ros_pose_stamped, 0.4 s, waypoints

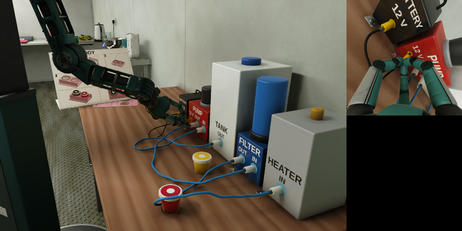R 369 -369 54, 64 -53 -56, -36 -85 39, 2, tips 0 -11 152, 6 3 151, -10 6 152. Base. Camera -573 -801 450, 84 42 -35, 44 -90 0
pose: {position: {x: 0.3686, y: -0.3693, z: 0.0536}, orientation: {x: 0.879, y: -0.088, z: 0.387, w: 0.262}}
gripper: {position: 0.0024}
thumb: {thumb_x: 0.0000, thumb_y: -0.0106, thumb_z: 0.1523}
index: {index_x: 0.0055, index_y: 0.0032, index_z: 0.1508}
middle: {middle_x: -0.0099, middle_y: 0.0057, middle_z: 0.1520}
base: {forward: 0.0000, left: 0.0000, turn_left: 0.000}

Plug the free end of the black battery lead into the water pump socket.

pose: {position: {x: 0.3834, y: -0.3834, z: 0.0581}, orientation: {x: 0.878, y: -0.086, z: 0.390, w: 0.265}}
gripper: {position: 0.0000}
thumb: {thumb_x: 0.0000, thumb_y: -0.0080, thumb_z: 0.1500}
index: {index_x: 0.0036, index_y: 0.0022, index_z: 0.1498}
middle: {middle_x: -0.0039, middle_y: 0.0027, middle_z: 0.1499}
base: {forward: 0.0002, left: 0.0000, turn_left: 0.000}
